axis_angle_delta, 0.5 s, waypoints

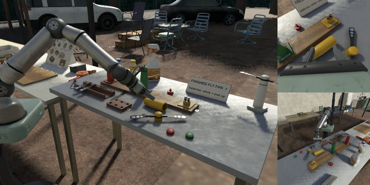R 751 105 87, 71 22 -66, 28 -96 -3, 60. Base. Camera 684 -920 566, 1 91 -41, 100 -1 0

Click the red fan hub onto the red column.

position: 10.0 14.1 1.2; rotation: 0.03 -0.28 0.96 17.4
base: 0.0 0.0 0.0
